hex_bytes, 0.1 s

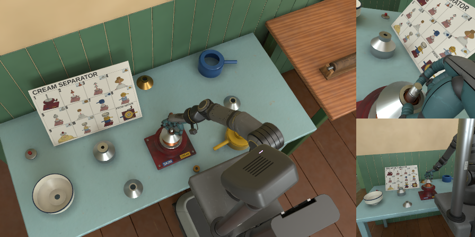R 43 1370 570, -18 92 -34, -87 1 50, 18, tips 14 18 91, 14 59 92, 5 38 53. Base. Camera 2266, 5 91 42, 100 -5 0

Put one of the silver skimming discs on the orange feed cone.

7D87FF85F800800800F83800800800800800800800800800800800800
